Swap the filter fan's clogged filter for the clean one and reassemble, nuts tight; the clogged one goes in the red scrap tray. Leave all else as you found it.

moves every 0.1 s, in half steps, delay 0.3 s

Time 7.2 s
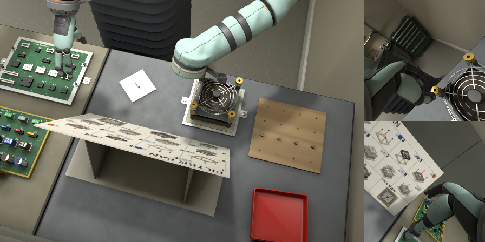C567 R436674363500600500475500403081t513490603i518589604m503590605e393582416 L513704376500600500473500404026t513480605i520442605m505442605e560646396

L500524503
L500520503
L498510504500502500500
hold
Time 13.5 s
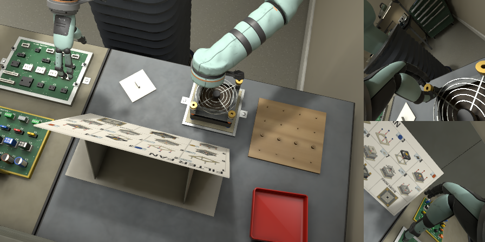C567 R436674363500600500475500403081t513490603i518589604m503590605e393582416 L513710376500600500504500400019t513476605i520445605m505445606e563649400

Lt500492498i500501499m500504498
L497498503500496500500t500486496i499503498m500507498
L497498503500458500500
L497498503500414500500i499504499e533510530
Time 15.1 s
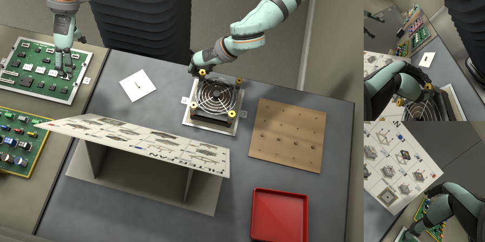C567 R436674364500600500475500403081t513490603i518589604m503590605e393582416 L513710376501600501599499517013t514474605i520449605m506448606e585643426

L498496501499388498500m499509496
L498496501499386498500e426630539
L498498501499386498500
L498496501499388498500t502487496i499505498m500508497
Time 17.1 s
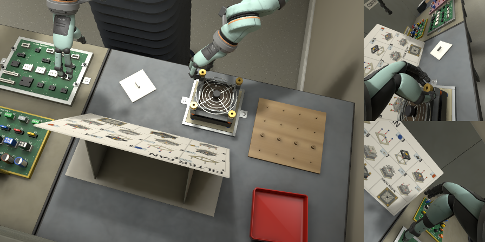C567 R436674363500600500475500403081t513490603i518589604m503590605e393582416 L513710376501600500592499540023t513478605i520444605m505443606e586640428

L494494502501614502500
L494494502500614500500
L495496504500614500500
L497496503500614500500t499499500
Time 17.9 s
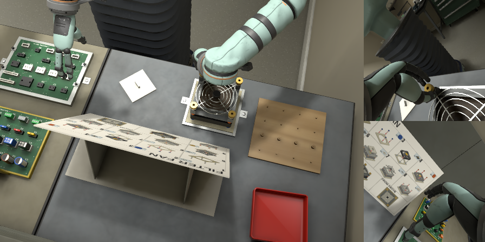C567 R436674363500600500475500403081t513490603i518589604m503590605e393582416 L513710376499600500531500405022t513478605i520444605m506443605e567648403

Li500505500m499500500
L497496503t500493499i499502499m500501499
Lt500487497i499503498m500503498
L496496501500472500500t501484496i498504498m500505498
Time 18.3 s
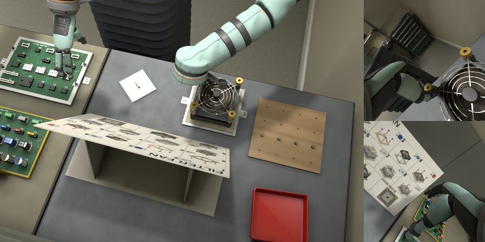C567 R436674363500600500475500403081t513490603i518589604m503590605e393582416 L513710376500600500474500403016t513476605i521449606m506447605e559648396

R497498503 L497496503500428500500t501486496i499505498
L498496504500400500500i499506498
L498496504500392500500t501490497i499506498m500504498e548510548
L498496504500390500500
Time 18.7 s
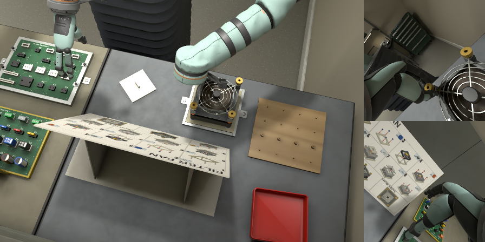C567 R436674363500600500475500403081t513490603i518589604m503590605e393582416 L513710376500600500482500402014t513474604i520448605m506448605e560648397

L498496504500390500500t501489497
L497496503498390501500t501487496i499506498m499505498
L497496503498390501500t502486496m499506498
L497496503500390500500
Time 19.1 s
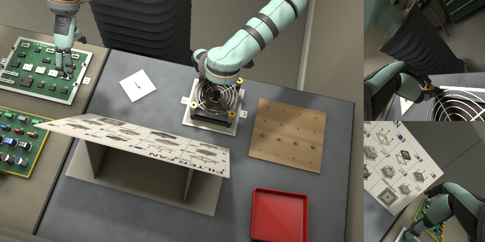C567 R437674363500600500475500403081t513490603i518589604m503590605e393581416 L513710376501600500558500418014t513474605i520449605m506448605e570648407

L498496501498390501500
L498496501498394501500i498506498
L495496504498398501500e520508551
L494498505498400501500e504572570
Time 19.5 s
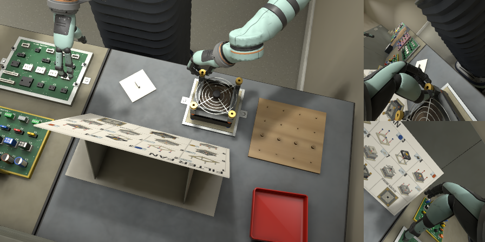C567 R436674364500600500475500403081t513490603i518589604m503590605e393582416 L513710376501600501599499489013t513474604i521449605m505448605e582644421

L497498503498394501500e485606573
L498496501499388498500
L498496501499386498500
L498496501497386500500e411630533
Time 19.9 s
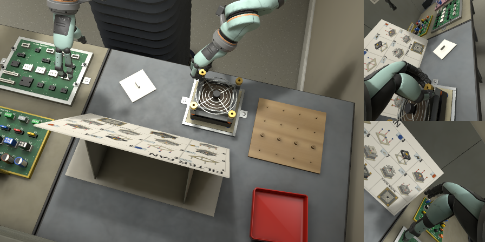C567 R436674363500600500475500403081t513490603i518589604m503590605e393582416 L513710376500600501578499563013t512474605i520450605m505448605e586647433

L498496501499388498500
L498496501500390497500t502492498i500504499m500503499
L498496501500390497500t500499500i500501500m500501500
L497496503500432497500t500501500i500499500m500499500
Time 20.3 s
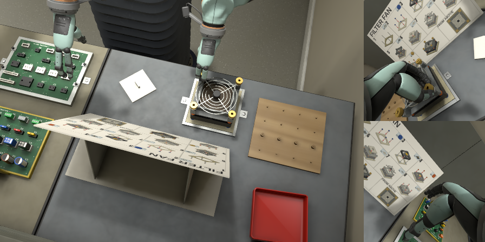C567 R436674364500600500475500403081t513490603i518589604m503590605e393582416 L513710376499600500504500600013t513474605i520449605m505448605e574673444

L495496504500520497500i500498500m500497500
L497498503500586497500t500501500i499497500m500497500
L503498503502608499500t500502500i500497500m500498500
L502498506502614499500t500503500i500497500
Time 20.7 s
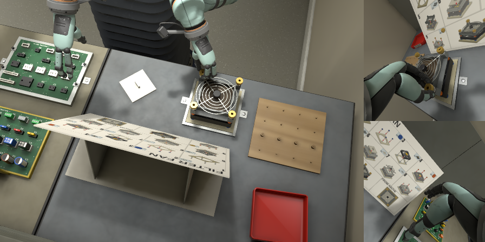C567 R436674363500600500475500403081t513490603i518589604m503590605e393582416 L513710376499600499438499578015t512475605i520448605m505447605e543694448

L498498504500614500500
L495496504501614502500
L495496504503614500500i500499500
L497496503501612502500
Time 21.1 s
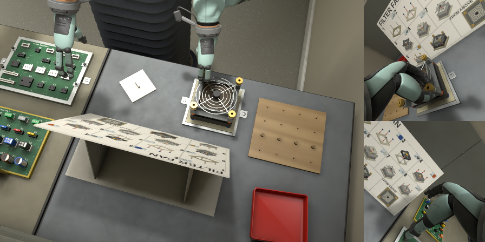C567 R437674364500600500475500403081t513490603i518589604m503590605e393582416 L513710376500600500505500600020t513477605i520445605m505444605e574672443

L502496499501608502500t500499500e504424439
L505494496500604500500
L500494500500608503500m501499500
L497494503501612504500
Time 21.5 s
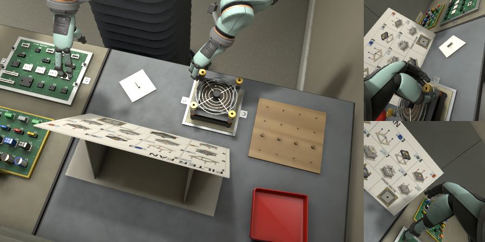C567 R436674363500600500475500403081t513490603i518589604m503590605e393582416 L512710377501600501579499561022t513479605i520444605m505444605e587645432

L494494502501614502500
L494494502500614500500
L494494502501614502500
L497496503502614499500
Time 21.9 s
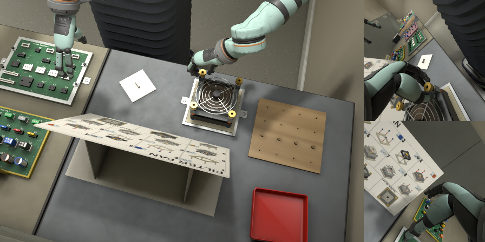C567 R436674364500600500475500403081t513490603i518589604m503590605e393582416 L514710376500600500599500486022t513478605i520444605m505443605e582644421

L497496503502614499500
L497494503500614500500t500494500i500504500m500505500
L497494503500614500500i500505500
L497494503500596500500t500494500i500505500m500505500
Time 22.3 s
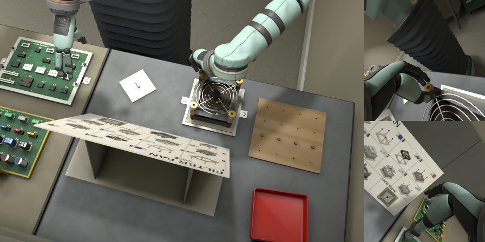C567 R436674363500600500475500403081t513490603i518589604m503590605e393582416 L513710376500600500555500417022t513478605i520444605m506443605e570649407

L497496503502554499500t499499499i500505500m500506500
L497496503t499495498i500501499m500502499
L497496503500504500500t499489497i499503499m499503498
Lt500484495i499505498m499505497
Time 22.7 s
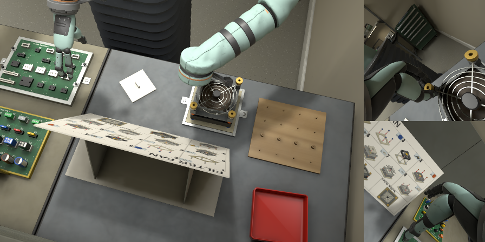C567 R436674363500600500475500403081t513490603i518589604m503590605e393581416 L513710376500600500480500402016t514475605i520447606m506447606e560648397

L497496503500484500500t500483495i499506498m499506497
L498496504500440500500i499507498
L497496505500404500500t500485495m500507497
L498496504498392501500e550510547
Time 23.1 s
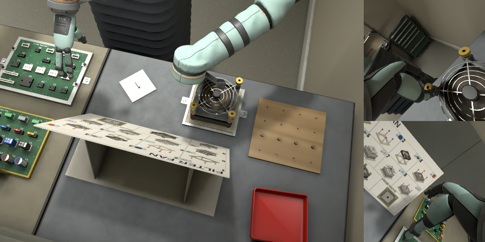C567 R436674363500600500475500403081t513490603i518589604m503590605e393582416 L513710376500600500472500404014t514474605i520448605m505448605e558648396

L498496504498390501500
L498496504500390500500
L497496503500390500500
L497496503498390501500
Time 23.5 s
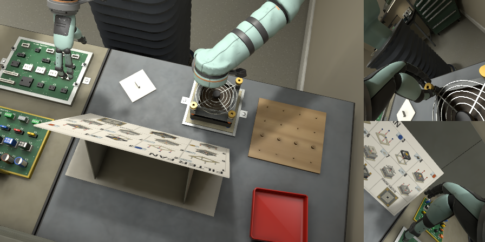C567 R436674363500600500475500403081t513490603i518589604m503590605e393581416 L513710376500600500533500406013t513473605i520448605m505448605e566649403

L497496503498390501500
L498496501498390501500
L498496501498392501500
L497496503498396501500e523486543
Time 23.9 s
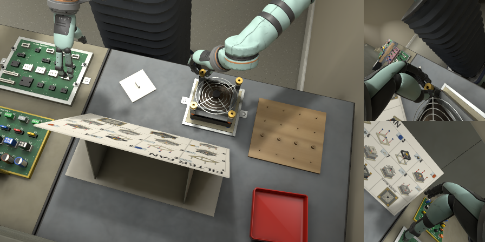C567 R436674364500600500475500403081t513490603i518589604m503590605e393582416 L513710376501600500593499463013t513474605i520449605m505448605e579647417

L495498504500400500500e511540556
L495498504500396500500
L497496503497390500500
L498496501497388500500t504485496e450624550
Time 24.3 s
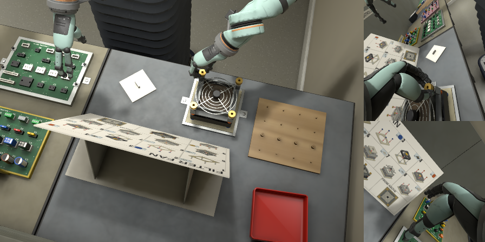C567 R436674364500600500475500403081t513490603i518589604m503590605e393582416 L513710376501600501591499542013t512473605i520449605m505448605e586641428

L498496501497388500500
L500496500497388497500
L500496500499388496500t502490497i499504499m500505498
L497496500500388497500t500497499i500501500m500501500
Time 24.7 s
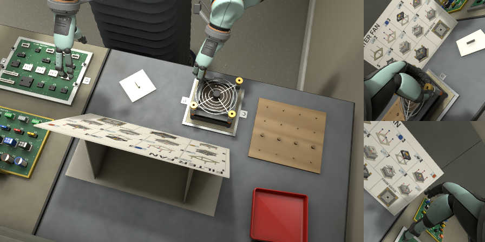C567 R436674364500600500475500403081t513490603i518589604m503590605e393582416 L513710376499600501532499595013t512473605i520449605m505447605e581662440

L497496503500410497500t499500500i500499500m500499500
L497496503499492496500t499500500m500498500
L497496503499572496500t500501500i500498500m500498500
L501498504502606499500t500502500i500497500m500497500
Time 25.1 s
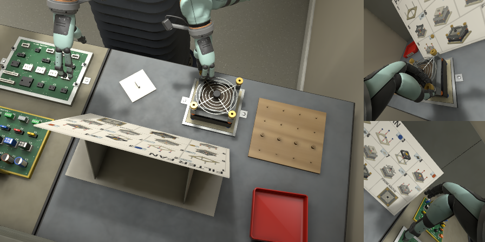C567 R436674364500600500475500403081t513490603i518589604m503590605e393582416 L513710376498600500449499586014t513475605i520449605m506448605e553689445

L504498505503612500500t500503499i500496500m500496500
L500498503502614499500t500503499m500498500
L494496502500614500500
L493496504500614500500t500501500m500501500
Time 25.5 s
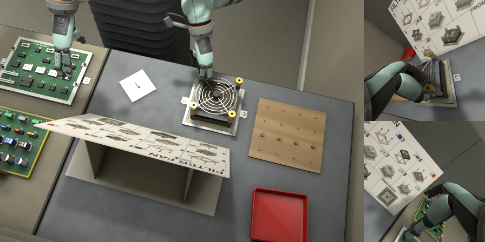C567 R436674364500600500475500403081t513490603i518589604m503590605e393582416 L513710376500600500478500597018t513476605i521446606m506445606e567680443

L495496504501614502500
L503496500501606502500
L506496495500598500500t500499500
L503496497500600500500
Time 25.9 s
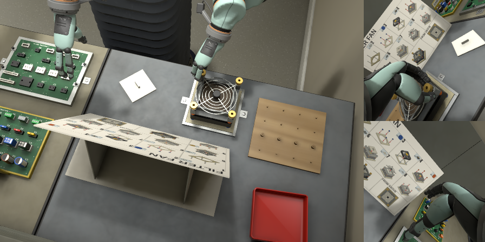C567 R436674364500600500475500403081t513490603i518589604m503590605e393582416 L512710376501600501559499581023t512479604i521444605m506443606e585651436

L498494501500608503500
L495494504500612503500
L494494502501614502500
L496496501502614499500
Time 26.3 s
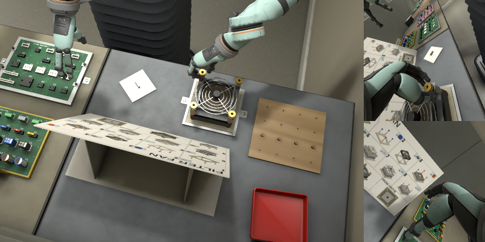C567 R436674363500600500475500403081t513490603i518589604m503590605e393582416 L513710376502600500599498517023t512478605i520444605m505443606e585639424

L496496501502614499500
L497496503500614500500
L497494503500614500500t500498500i499502500m500502500
L497494503499614498500t500495500i499506500m500506500
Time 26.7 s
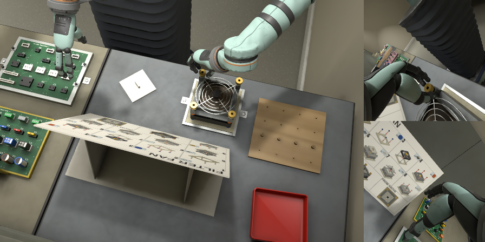C567 R436674363500600500475500403081t513490603i518589604m503590605e393582416 L513710376500600500579500438022t512478604i520444605m505443606e575646411

L498496501499612498500i500506500
L498496501502576499500t500501500i500506500m500506500
L497496503502532499500t500501500i500502500
L497496503499508498500t500494499i499503499m500503499
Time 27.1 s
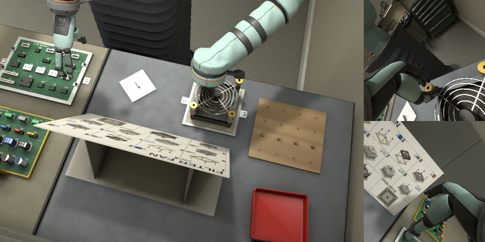C567 R436674363500600500475500403081t513490603i518589604m503590605e393581416 L513710376499600500506500400019t513477605i520445606m506445606e563647399

Lt500487497i499505498m500504498
L498496501500498500500t501483495i499507497m499505497
L498498501500462500500
L498498501500418500500t501484495i499508498m499507497
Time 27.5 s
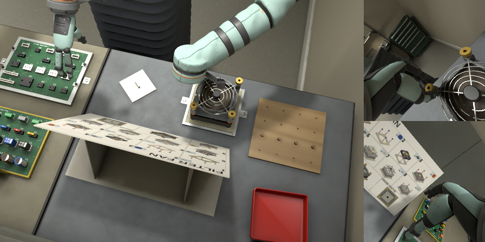C567 R436674364500600500475500403081t513490603i518589604m503590605e393581416 L513710376500600500472500404016t513477605i520449606m506449606e559647396

L500496503500396500500
L500496503500390500500
L500496503500390500500
L500496503498390501500
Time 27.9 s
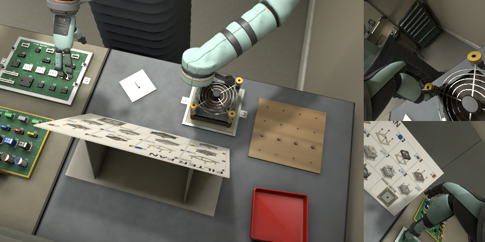C567 R436674363500600500475500403081t513490603i518589604m503590605e393582416 L513710376500600500503500400013t513474604i521449605m505449606e562647398

L498498501498390501500
L498498501500390500500
L500496503499390498500t504486496i498508497
L500498503497390500500e538464552
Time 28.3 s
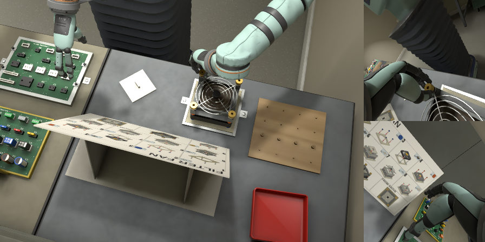C567 R436674364500600500475500403081t513490603i518589604m503590605e393582416 L513710376500600500576500436012t511474604i521450606m505449606e574645410

L500498503498394501500e529472544
L497498505498402501500e518516550
L495498507498402501500e506574566
L497498505498396501500e488606570
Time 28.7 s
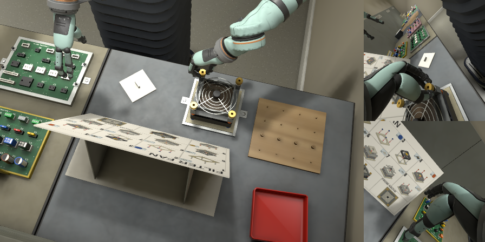C567 R436674364500600500475500403081t513490603i518589604m503590605e393582416 L513710376501600501599498514012t512474604i521449606m504449606e584639423

L500496503497388500500
L498496501499386498500
L498496501499388498500
L498496501497388497500e386636520
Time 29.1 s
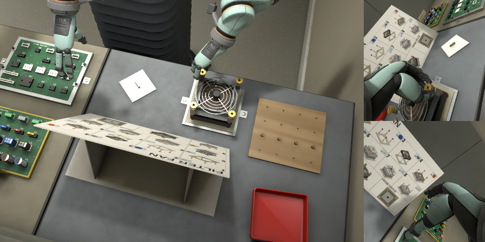C567 R437674363500600500475500403081t513490603i518589604m503590605e393582416 L513710376500600502562499579012t512474605i521450605m504449606e586650435

L497496500497388497500t502492498i499504498m500504498
L497496500499388498500t499500500i500499500m500499500
L497496503500440497500t500501500
L495496504499530496500i500497500m500498500
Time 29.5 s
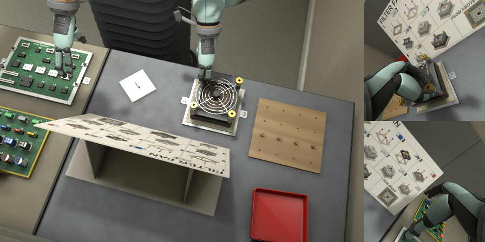C567 R436674364500600500475500403081t513490603i518589604m503590605e393582416 L513710376499600501481499598012t513474605i521450606m504450606e569677442

L500496503499590496500t501502500i500498500m500498500
L504498505502608499500t500502500i500497500m500498500
L502498506503612500500t500504499i500496500m500496499
L498496504501614502500m500497500
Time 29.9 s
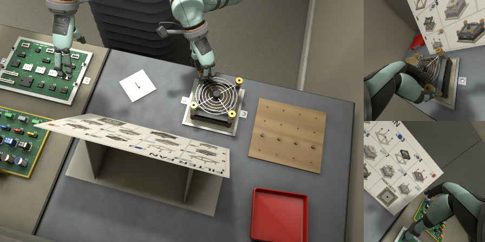C567 R436674363500600500475500403081t513490603i518589604m503590605e393582416 L512710375499600500448500585016t512476605i521448605m504447606e553689444

L493494504501614502500t500501500i500497500
L493494504501614502500t500499500i499499500
L497496503501610502500m501500500
L504496499498600501500
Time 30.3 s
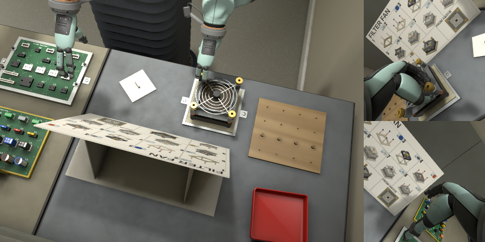C567 R437674364500600500475500403081t513490603i518589604m503590605e393582416 L513710376500600501528499596023t512480604i521445605m504444605e581661439

L505494496498598501500t500499500
L502494499501604502500
L495494504501610502500
L494494505500614503500
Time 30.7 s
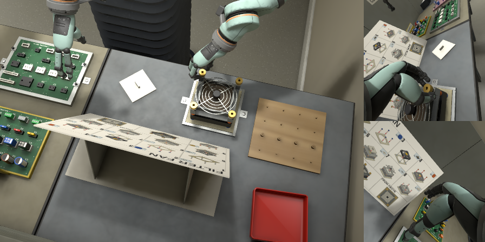C567 R436674363500600500475500403081t513490603i518589604m503590605e393582416 L513710376501600501589498546023t513479604i520443605m505443606e586638427

L495496504501614502500
L494496502503614500500
L494496502502614499500
L497496503500614500500
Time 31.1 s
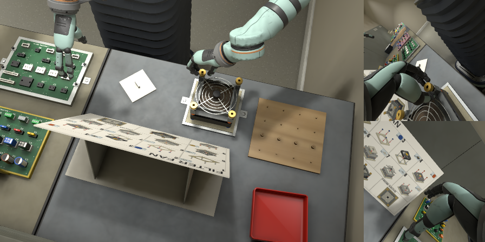C567 R436674364500600500475500403081t513490603i518589604m503590605e393582416 L514710376500600500591499458023t513478604i520443605m505444606e577644413

L498496504500614500500t500497500i500504500m500505499
L497496503499614498500t500496500i500505500m500506499
L497496503499600498500t500496500i500505500m500506500
L497494503500558500500t500501500i500505500m500501500
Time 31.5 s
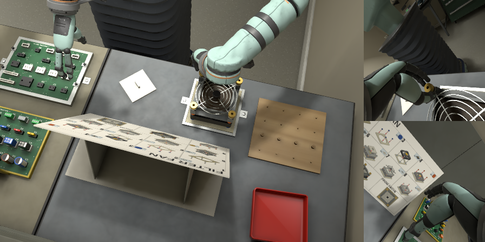C567 R436674363500600500475500403081t513490603i518589604m503590605e393582416 L513710376500600500539500408023t513478604i520443605m505444606e568647403

L498496501502520499500m500499500
Lt500495499i499502499m500502499
Lt500489497i499504498m500505498
L498496501499486498500t500491498
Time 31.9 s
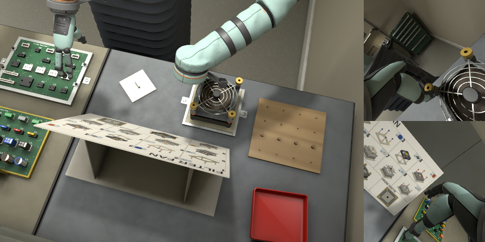C567 R436674363500600500475500403081t513490603i518589604m503590605e393581416 L513710376499600500474500403016t513476605i520448606m505448606e559646396

L497496503499444498500t500491498i499505498
L498498504498406501500t501492498m500505498
L498498504498392501500
L500496503500390500500t501491498
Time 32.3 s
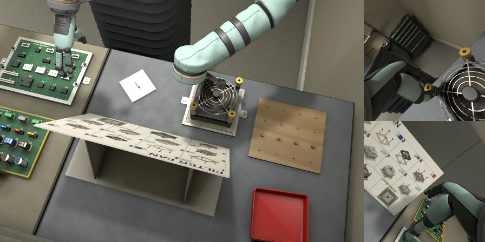C567 R436674363500600500475500403081t513490603i518589604m503590605e393582416 L513710376500600500476500403014t513475604i520449605m505448605e559646396

L500496503500390500500t501489497m499506498
L498496501498390501500t502488496i499505498
L498496501498390501500t502488496i499506498m499507497
L500498503498390501500
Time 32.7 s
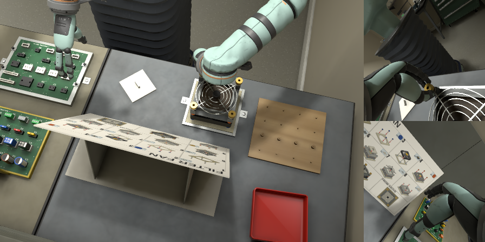C567 R436674364500600500475500403081t513490603i518589604m503590605e393582416 L513710376501600500551500414014t512475604i520449605m506448605e569646405

L500498503498390501500
L498498501500392500500
L500498503500400500500e523472533
L497496505498408501500e516528550
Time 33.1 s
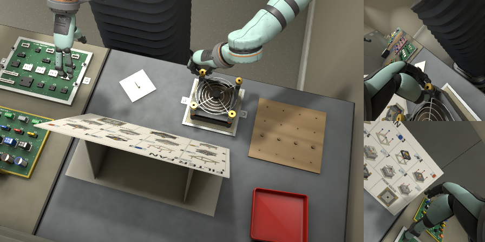C567 R436674364500600500475500403081t513490603i518589604m503590605e393582416 L513710376501600500598499481013t513474604i520449605m505448605e581642419

L495498504498404501500e504588570
L497498503498394501500
L500496503497388500500
L500496503497386497500
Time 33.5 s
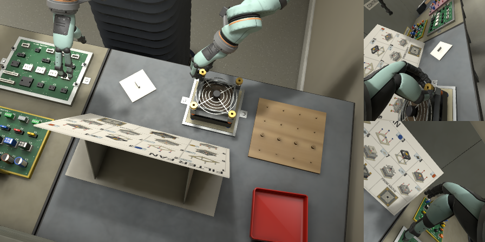C567 R436674363500600500475500403081t513490603i518589604m503590605e393582416 L513710376501600501584498555013t513474604i520449605m505449605e587639428

L498496501499386498500e410636523
L498496501499388498500t501490497i499505499m500506498
L498496501500390497500t500496499i500502499m500502499
L498494501499396496500t499500500i500499500m500499500
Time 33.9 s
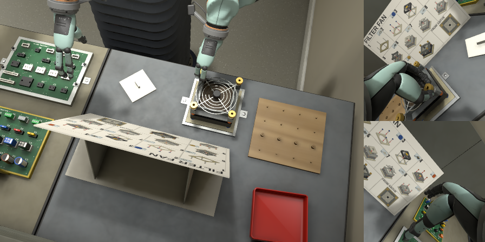C567 R436674364500600500475500403081t513490603i518589604m503590605e393582416 L513710376499600501517499599013t513474604i520449605m505449605e580664439

L497496503499466496500t500501500i500498500m500498500
L497496503500554497500i500497500m500498500
L500498503500600497500t501501500m500498500
L502498506502612499500i500498500
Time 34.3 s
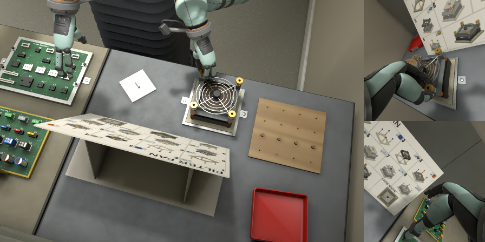C567 R436674363500600500475500403081t513490603i518589604m503590605e393582416 L513709375498600500438499579015t512476604i520449605m505449605e548692445

L501498504502612499500
L497496503500614500500
L494496505501614502500i500498500m500499500
L495494504501612502500
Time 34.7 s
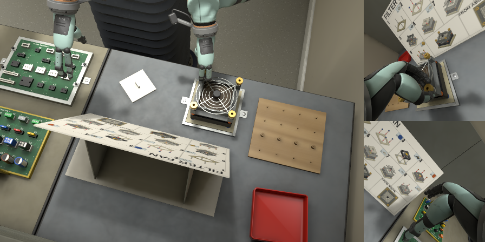C567 R437674364500600500475500403081t513490603i518589604m503590605e393582416 L513710376500600500492500600019t513477604i520447605m505446605e574672440

L498494501501606502500m500499500
L503496497500596500500
L503496497498596501500t500501500
L500494500501604502500m501499500
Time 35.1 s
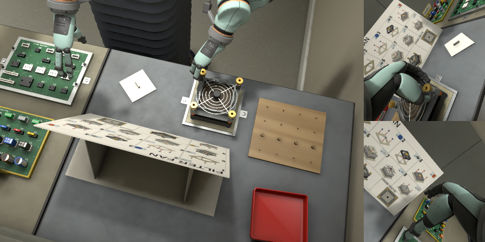C567 R436674364500600500475500403081t513490603i518589604m503590605e393582416 L513710376501600501570498571020t513477604i520445605m505445605e587644432

L494494502501610502500
L493494504501614502500
L495496504501614502500
L497496503500614500500
